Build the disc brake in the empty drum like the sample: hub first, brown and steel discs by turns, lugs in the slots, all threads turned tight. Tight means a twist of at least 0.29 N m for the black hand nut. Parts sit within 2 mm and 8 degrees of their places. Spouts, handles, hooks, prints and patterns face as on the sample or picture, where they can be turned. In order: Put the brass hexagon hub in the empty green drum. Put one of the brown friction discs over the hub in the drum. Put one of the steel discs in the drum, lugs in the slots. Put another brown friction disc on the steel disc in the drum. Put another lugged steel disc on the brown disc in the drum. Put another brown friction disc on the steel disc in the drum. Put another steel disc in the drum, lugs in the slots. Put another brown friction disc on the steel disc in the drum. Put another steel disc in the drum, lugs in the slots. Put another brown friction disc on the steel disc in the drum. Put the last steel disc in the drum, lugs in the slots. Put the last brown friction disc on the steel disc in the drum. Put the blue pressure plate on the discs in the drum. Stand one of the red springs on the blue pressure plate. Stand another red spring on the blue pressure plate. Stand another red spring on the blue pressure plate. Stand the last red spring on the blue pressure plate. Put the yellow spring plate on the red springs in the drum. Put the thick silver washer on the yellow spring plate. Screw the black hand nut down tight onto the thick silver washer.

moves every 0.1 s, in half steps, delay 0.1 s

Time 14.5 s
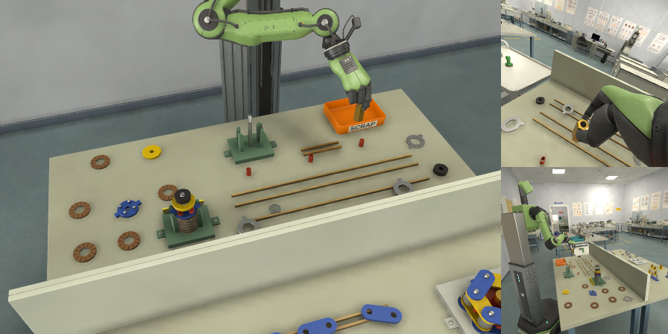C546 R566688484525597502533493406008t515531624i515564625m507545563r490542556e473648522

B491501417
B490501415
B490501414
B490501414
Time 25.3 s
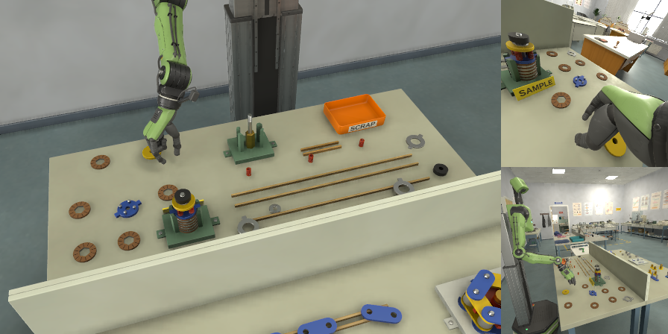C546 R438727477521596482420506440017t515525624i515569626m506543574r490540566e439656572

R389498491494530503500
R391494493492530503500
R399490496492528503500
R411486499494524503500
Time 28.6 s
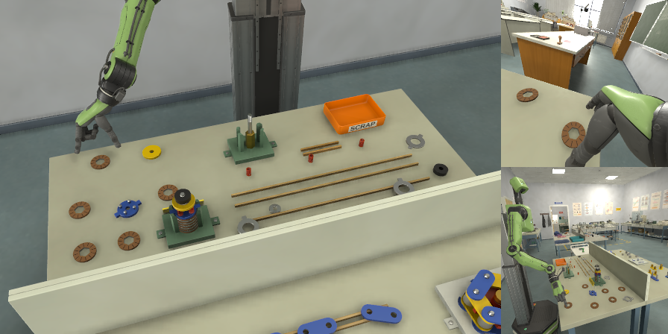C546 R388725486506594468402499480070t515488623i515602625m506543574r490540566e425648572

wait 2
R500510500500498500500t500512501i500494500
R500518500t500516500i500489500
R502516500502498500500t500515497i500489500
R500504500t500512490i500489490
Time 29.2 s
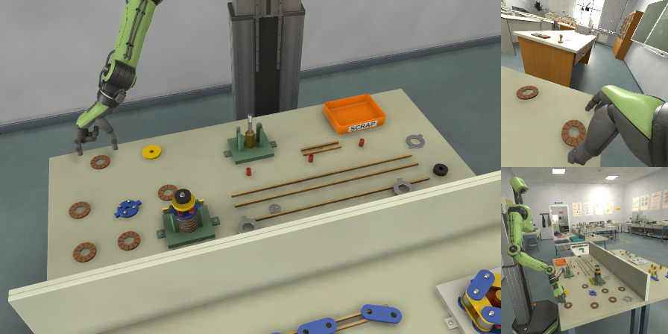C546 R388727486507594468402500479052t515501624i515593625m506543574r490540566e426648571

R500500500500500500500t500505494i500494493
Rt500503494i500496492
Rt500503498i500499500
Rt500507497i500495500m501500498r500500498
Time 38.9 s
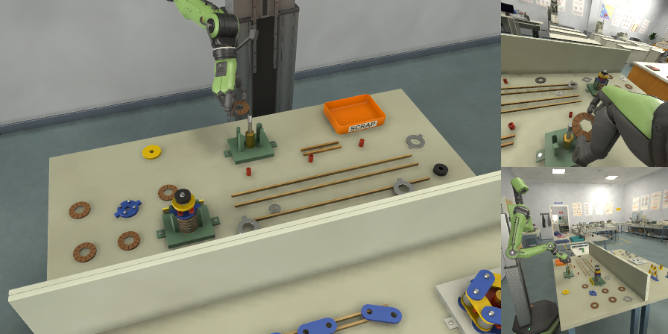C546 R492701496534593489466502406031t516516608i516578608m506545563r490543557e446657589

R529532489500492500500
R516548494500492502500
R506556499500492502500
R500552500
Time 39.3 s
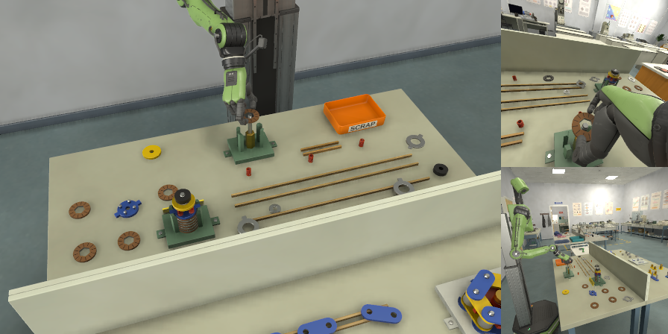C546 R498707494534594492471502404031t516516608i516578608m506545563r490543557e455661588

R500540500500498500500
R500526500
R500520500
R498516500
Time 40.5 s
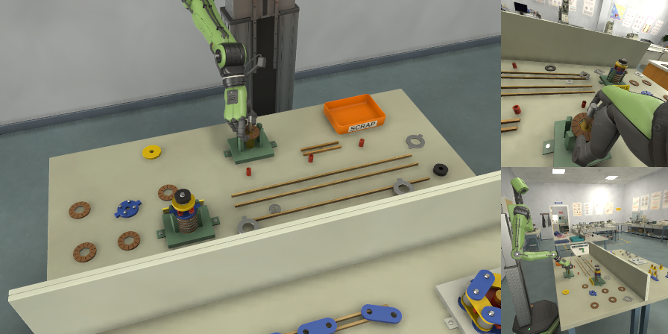C546 R498721494534594493473502404031t517516608i516578608m506545563r490543557e459662588

R500492500t500499501i500501501
R500492500t500498503i499502504
R500494500t500497504i499504505m500500501
R500492502m500499505r500498504
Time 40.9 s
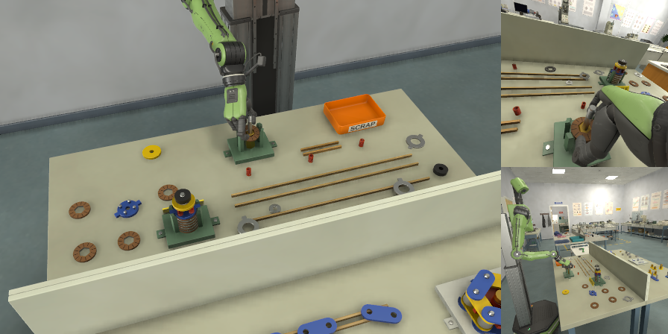C546 R498719494534594493473502404032t516515609i516579610m506545563r490543557e458662588

R500476502t499498502i500502502m500500506r500499505
R500458500500502500500t499498501m500500506r500499505
R500434500500504500500m500500506r500499505
R498420500500506500500r500499504
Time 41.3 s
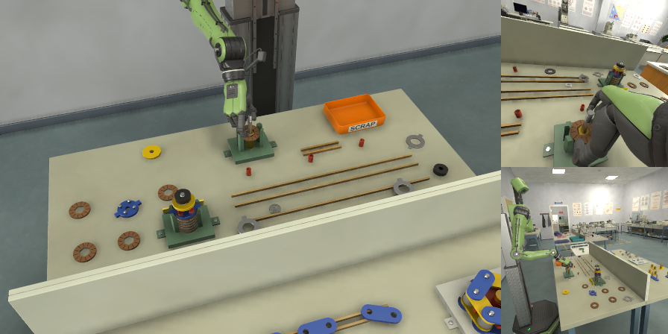C546 R498715494534594492473502404037t516512612i515583614m506544569r490542561e457661589

R486424505500508500500r500499503
R473442511500510500500m500500501
R467466513500510500500
R469484513500508498500
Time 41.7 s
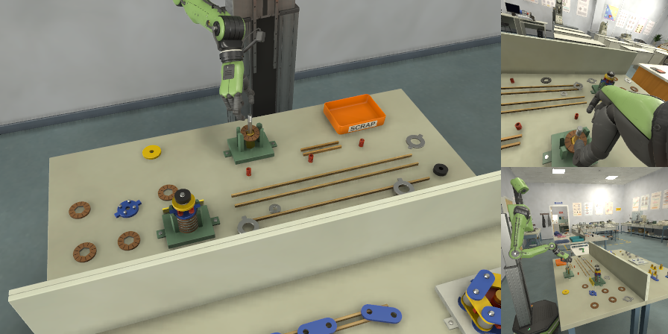C546 R495700495534594490468502405037t515511613i515583614m506544574r490540566e450659588

R483496508
hold
hold
R500500500
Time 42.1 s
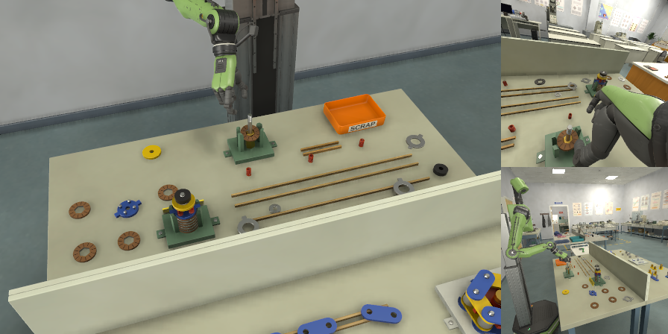C546 R491698497534593489464502407037t515511613i515583614m506544574r490540566e444656589

hold
hold
hold
hold
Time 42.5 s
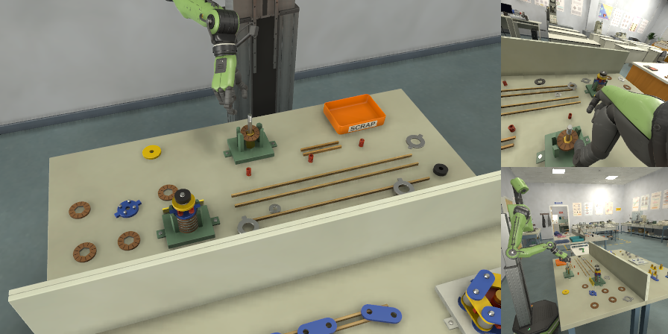C546 R491698497534593489464502407037t515511613i515583614m506544574r490540566e444656589

B500500495
B500500484
B500500472
B500500470
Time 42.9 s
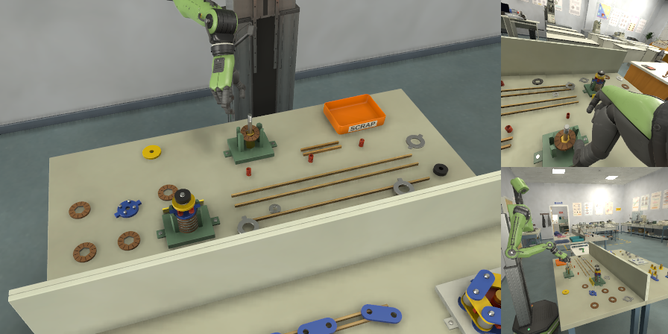C546 R488698497534593488462502408037t515511613i515583614m506544574r490540566e444656590

B500500482
hold
hold
R517500510500496498500t500498503i500503505 B500500500
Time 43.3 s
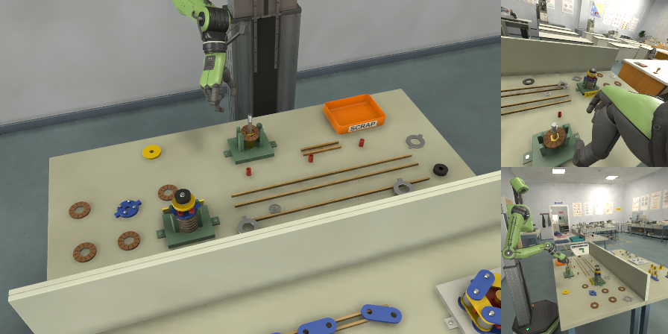C546 R483698499533593486458502409037t515511613i515583614m506544574r490540566e443656594

R531502527500490496500t500494510i500510512
R546500544497486494500t501491511i500509510
R553498549495484494500t500495507
R548494541496486496500t500497503
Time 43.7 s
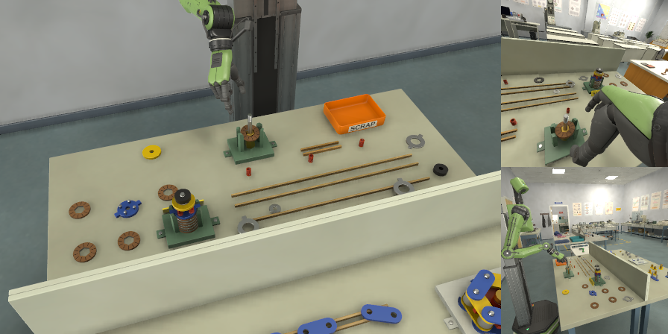C546 R490698505537592488464502407050t516503623i515593625m506544574r490540566e447657599

R533496529496490498500t500499501
R517498514498494498500
R507500505t499499500
hold
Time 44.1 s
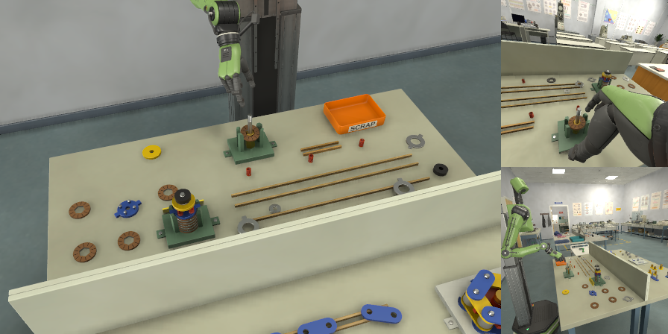C546 R496697510538592488470500405052t516502625i515593625m506544574r490540566e453657607

R502500502
hold
hold
hold
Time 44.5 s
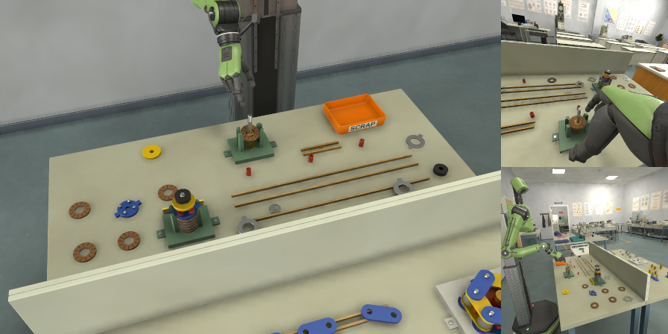C546 R496697510539591488470500405052t515501625i515593625m506544574r490540566e454657607

R502518502
R502538504500498500500
R502550504
R500552502498498500500
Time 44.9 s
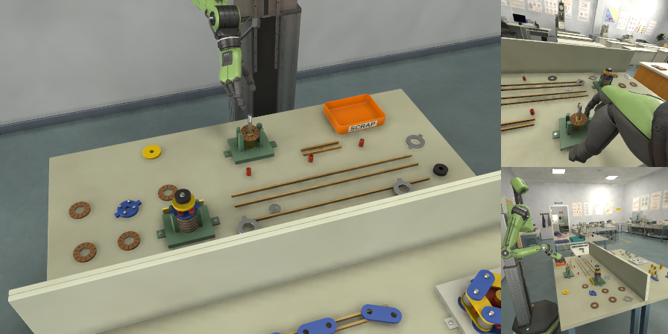C546 R496702510539591489471500404052t515501625i515593625m506544574r490540566e455657608

R500552500
R500548500
R500536498500500500500
R500524500
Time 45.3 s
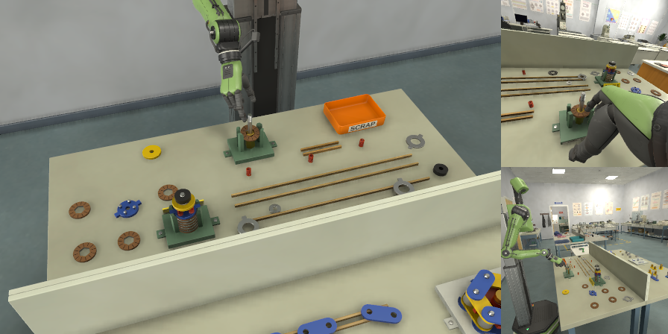C546 R496712510539591488472500404052t515501625i515593625m506544574r490540566e458658608

R500514500
R500510500
R500510498
R500510500
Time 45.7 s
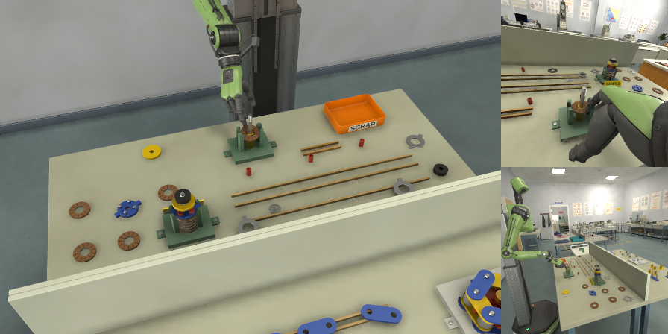C546 R496715510539591489472500404052t515501625i515593625m506544574r490540566e458658608

R500506500
R500500500
R500486500
R500468500
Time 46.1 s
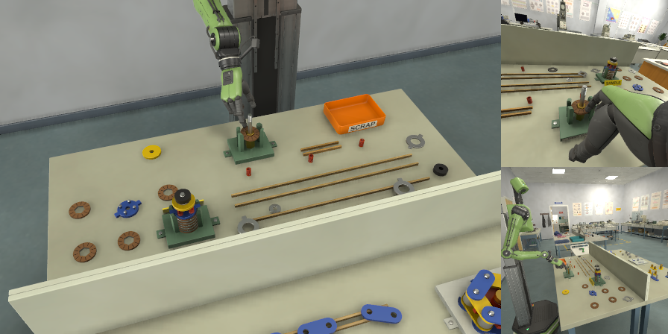C546 R496716510539591489472500404052t515501625i515593625m506544574r490540566e459658608

R500450500
R500440500
R502438500
R502444502500502500500
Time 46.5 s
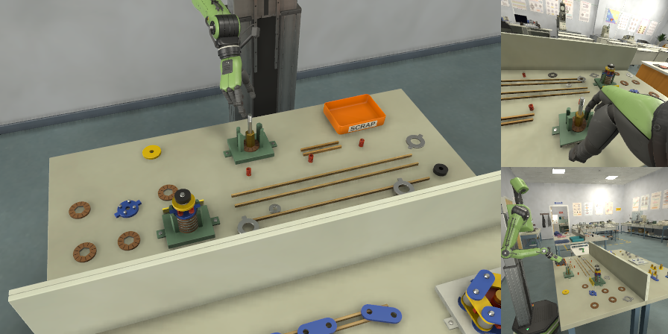C546 R496706510539591488472500404052t515501625i515593625m506544574r490540566e456657608

R500454500
R498470498
R498484496
hold
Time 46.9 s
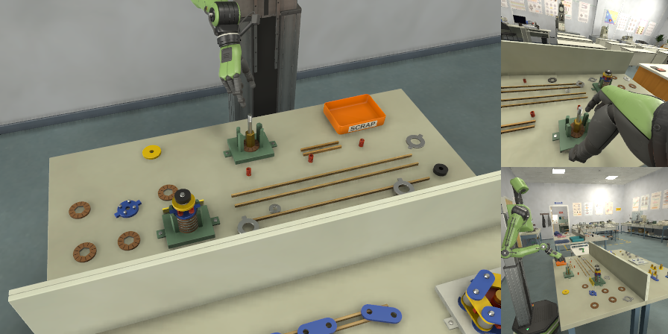C546 R496698510539591488471500404052t515501625i515593625m506544574r490540566e454657608

hold
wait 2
R502504484500502502500
R505510465
R507512447500500504500
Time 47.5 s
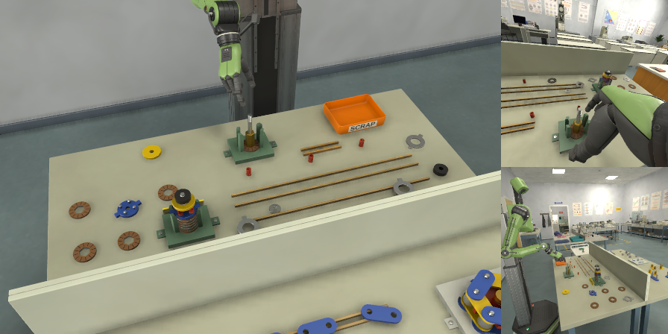C546 R496698509539591488470500404052t515501625i515593625m506544574r490540566e454657607

R508512441501500506500
R507508449
R504504463
hold
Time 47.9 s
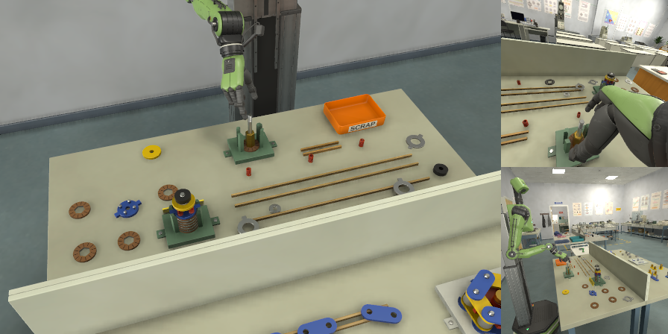C546 R497700498536593488470499405052t515501625i515593625m506544574r490540566e459662596

R499500494
hold
hold
hold
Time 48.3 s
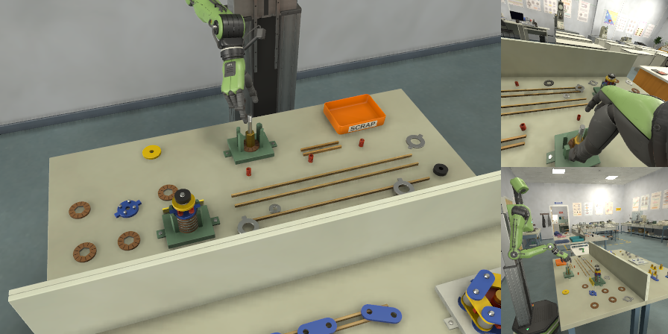C546 R498700496536593488470499405052t515501625i515593625m506544574r490540566e460662594

B500500506
B500500516
B500500530
R502500500 B500500542
B500500553
